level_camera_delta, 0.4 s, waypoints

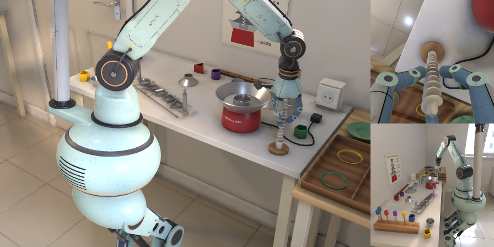R 318 702 1193, 0 100 0, 60 0 80, 24, tips 0 -19 147, 18 10 147, -18 10 147. Base. Camera 828, 0 52 86, 100 0 0

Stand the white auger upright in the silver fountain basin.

R500500500500500500479t500509496i489494495m511494495
